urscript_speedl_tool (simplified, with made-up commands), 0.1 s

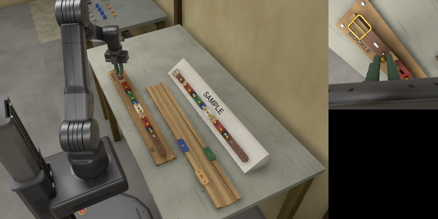R -281 947 1263, 0 100 0, 98 0 -19, 13. Base. Camera 1020, -4 70 71, 100 5 0

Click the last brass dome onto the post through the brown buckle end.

speedl(in_tool([-0.005, 0.004, 0.048, 0.00, 0.00, 0.00]), a=5)
rq_move(254)
set_base([0.000, 0.000, 0.00])
